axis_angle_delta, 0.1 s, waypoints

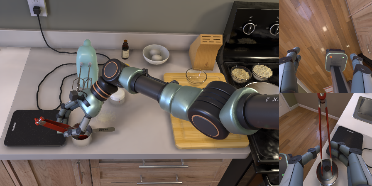R 664 -275 106, 42 60 -68, 86 -50 9, 24, tips 0 -21 145, 12 19 146, -12 21 147. L 545 237 114, 0 0 -100, 0 -100 0, 126, tips 0 75 145, 12 -74 147, -12 -74 147. Camera 262 102 832, 28 -62 -73, -88 -47 6

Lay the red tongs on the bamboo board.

right position: 0.0 0.0 0.1; rotation: 1.00 -0.06 0.03 0.6; gripper: 0.8; thumb: 0.0 0.5 -0.2; index: 0.0 -0.3 -0.1; middle: 0.0 -0.4 -0.2
left position: -0.1 0.1 0.1; rotation: -0.24 -0.97 -0.03 0.1
